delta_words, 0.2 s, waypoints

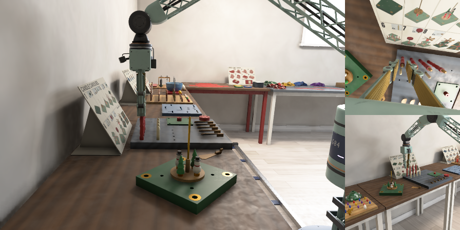R -123 219 1036, 1 100 0, -6 0 100, 29. Camera 381, 1 22 97, 100 -3 0

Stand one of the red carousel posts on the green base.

R down 14 near 1 tipaway 0
